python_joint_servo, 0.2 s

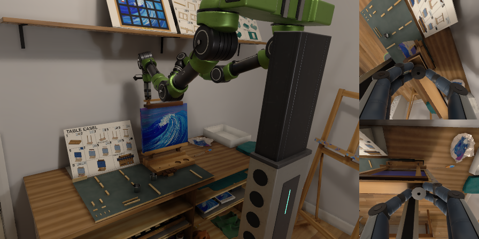R joints -3 60 46 43 -110 103, 728 -114 459, -14 -1 -99, 11 -99 -1, 20, tips 0 -21 144, 12 15 145, -12 16 146. L joints -7 48 71 17 -89 160, 730 104 459, -14 0 -99, 83 -55 -12, 22, tips 0 20 146, 12 -19 147, -12 -19 147. Torso joints 805. Base. Camera -545 857 773, 75 -59 -29, -61 -79 6
right.servo_j([-0.056, 1.039, 0.797, 0.748, -1.913, 1.801])
right.gripper.move(0.020)
right.move_thumb(0.000, -0.021, 0.144)
right.move_index(0.012, 0.015, 0.145)
right.move_middle(-0.012, 0.016, 0.146)
left.servo_j([-0.126, 0.834, 1.231, 0.300, -1.557, 2.786])
left.gripper.move(0.022)
left.move_thumb(0.000, 0.020, 0.146)
left.move_index(0.012, -0.019, 0.147)
left.move_middle(-0.012, -0.019, 0.147)
torso.move(0.805)
base.move(0.000, 0.000, 0.000)

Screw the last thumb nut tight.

right.servo_j([-0.054, 1.001, 0.879, 0.745, -1.875, 1.914])
right.gripper.move(0.004)
right.move_thumb(0.000, 0.003, 0.133)
right.move_index(0.012, -0.003, 0.138)
right.move_middle(-0.012, -0.002, 0.138)
left.servo_j([-0.116, 0.837, 1.222, 0.373, -1.576, 2.686])
left.gripper.move(0.005)
left.move_thumb(0.000, 0.003, 0.138)
left.move_index(0.012, -0.006, 0.142)
left.move_middle(-0.012, -0.004, 0.142)
